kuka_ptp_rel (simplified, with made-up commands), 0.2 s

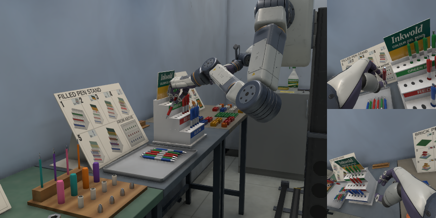R joints 15 97 -56 129 -119 -6 -103, 389 -249 1072, 5 82 -57, 99 -11 -8, 30, tips 15 24 124, 24 69 126, 7 69 125, -10 40 66, -22 39 60. L joints -3 42 -33 138 -12 -63 70, 446 157 1028, 41 -24 -88, -91 -16 -38, 0, tips 16 -36 125, 16 -58 126, 7 -44 70, -10 -41 62, -22 -40 56. Torso joints 844. Base. Camera -65 1373 1221, 41 -89 -17, -91 -42 -1

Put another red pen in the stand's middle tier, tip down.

R: PTP_REL {A1 0.57, A2 -0.14, A3 -0.60, A4 0.06, A5 0.63, A6 0.13, A7 -0.79}
R: GRIP(31.0)
L: PTP_REL {A1 3.95, A2 -14.52, A3 -2.30, A4 -1.94, A5 -2.86, A6 -12.79, A7 4.42}
SET_torso({t1 0.8})
